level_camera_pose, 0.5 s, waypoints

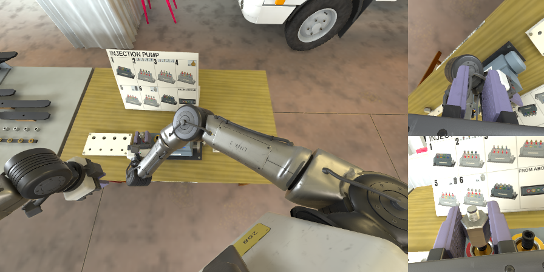R -260 587 243, -7 0 100, 100 0 7, 29. L -318 467 43, 0 100 0, -56 0 83, 20. Base. Camera 786, 0 93 38, 100 0 0
R435647311493500600600500507029 L420617261500600500444500583020 B500500500

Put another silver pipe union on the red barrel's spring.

R435649311493500600600500507000
